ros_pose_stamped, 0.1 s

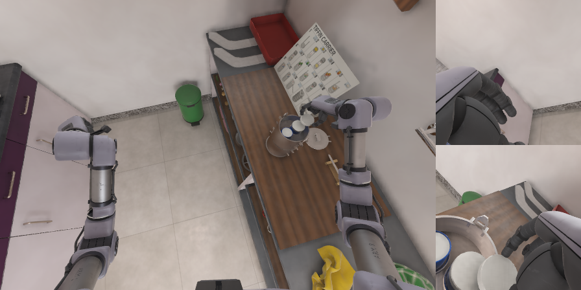R 565 -397 246, 1 1 -100, 89 46 1, 34, tips 14 12 124, 23 77 125, 5 45 65, -12 42 58, -28 39 52. L 500 460 295, 18 18 -97, -71 -66 -26, 32, tips 16 -23 125, 23 -71 125, 5 -70 125, -13 -71 122, -33 -72 109. Base. Camera 216 -2 856, 36 -1 -93, -3 -100 0
right_pose: {position: {x: 0.5647, y: -0.3971, z: 0.2459}, orientation: {x: 0.522, y: 0.853, z: 0.006, w: 0.003}}
right_gripper: {position: 0.0342}
right_thumb: {thumb_x: 0.0143, thumb_y: 0.0117, thumb_z: 0.1244}
right_index: {index_x: 0.0232, index_y: 0.0773, index_z: 0.1254}
right_middle: {middle_x: 0.0050, middle_y: 0.0446, middle_z: 0.0647}
right_ring: {ring_x: -0.0117, ring_y: 0.0419, ring_z: 0.0575}
right_little: {little_x: -0.0275, little_y: 0.0393, little_z: 0.0521}
left_pose: {position: {x: 0.4996, y: 0.4600, z: 0.2949}, orientation: {x: -0.908, y: 0.398, z: -0.048, w: 0.119}}
left_gripper: {position: 0.0324}
left_thumb: {thumb_x: 0.0155, thumb_y: -0.0229, thumb_z: 0.1246}
left_index: {index_x: 0.0226, index_y: -0.0706, index_z: 0.1253}
left_middle: {middle_x: 0.0050, middle_y: -0.0701, middle_z: 0.1252}
left_ring: {ring_x: -0.0129, ring_y: -0.0707, ring_z: 0.1219}
left_little: {little_x: -0.0332, little_y: -0.0716, little_z: 0.1091}
base: {forward: 0.0000, left: 0.0000, turn_left: 0.000}

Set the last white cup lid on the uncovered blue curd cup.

right_pose: {position: {x: 0.5457, y: -0.3596, z: 0.2438}, orientation: {x: 0.520, y: 0.854, z: 0.006, w: 0.003}}
right_gripper: {position: 0.0188}
right_thumb: {thumb_x: 0.0154, thumb_y: 0.0182, thumb_z: 0.1239}
right_index: {index_x: 0.0223, index_y: 0.0705, index_z: 0.1244}
right_ring: {ring_x: -0.0115, ring_y: 0.0420, ring_z: 0.0575}
right_little: {little_x: -0.0272, little_y: 0.0390, little_z: 0.0523}
left_pose: {position: {x: 0.4995, y: 0.4598, z: 0.2948}, orientation: {x: -0.908, y: 0.398, z: -0.048, w: 0.119}}
left_gripper: {position: 0.0327}
left_thumb: {thumb_x: 0.0154, thumb_y: -0.0231, thumb_z: 0.1245}
left_index: {index_x: 0.0225, index_y: -0.0712, index_z: 0.1254}
left_ring: {ring_x: -0.0130, ring_y: -0.0702, ring_z: 0.1221}
left_little: {little_x: -0.0329, little_y: -0.0719, little_z: 0.1090}
base: {forward: -0.0001, left: 0.0001, turn_left: 0.000}
